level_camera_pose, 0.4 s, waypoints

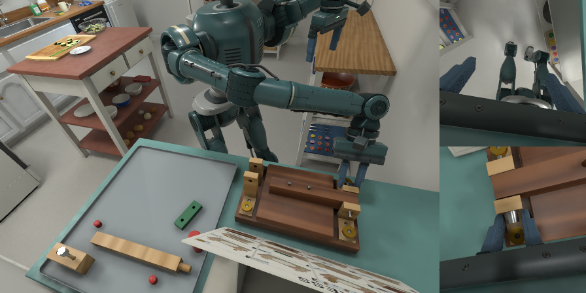R 298 523 348, -15 87 -47, -94 2 33, 27. L 306 327 735, 0 100 0, -81 0 -59, 110. Base. Camera 613, -7 70 71, 100 10 0
R574631337485587453406502533027 L576582434500600500419500441110 B500500500

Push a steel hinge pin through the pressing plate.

R574629337485587453406502533025
